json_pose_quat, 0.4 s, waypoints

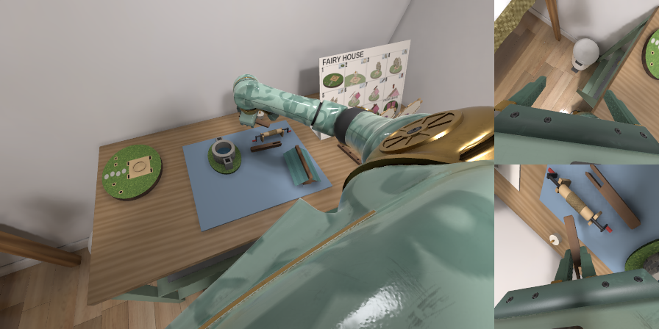R 519 -464 93, 27 -41 -87, -41 77 -49, 15. L 469 337 170, 45 -1 -89, -1 -100 0, 110. Base. Camera 110 -50 592, 43 -40 -81, -68 -73 0
{"right": {"position": [0.519, -0.464, 0.093], "rotation": [0.083, -0.240, 0.937, -0.240], "gripper": 0.015}, "left": {"position": [0.469, 0.337, 0.170], "rotation": [0.003, 0.973, -0.002, 0.230], "gripper": 0.110}, "base": [0.000, 0.000, 0.000]}

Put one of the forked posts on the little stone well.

{"right": {"position": [0.533, -0.404, 0.121], "rotation": [0.290, -0.050, 0.925, -0.240], "gripper": 0.000}}
